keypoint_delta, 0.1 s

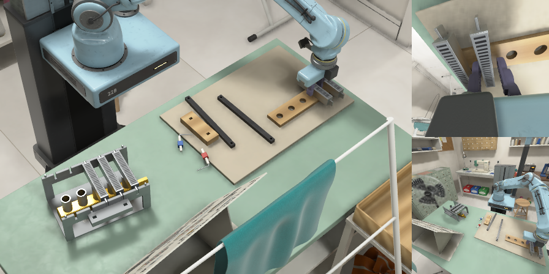R 348 1324 1351, 0 100 0, -75 0 -66, 27. Camera 1369, 2 75 66, 100 -3 0

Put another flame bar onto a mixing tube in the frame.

R500500500480500482521500518
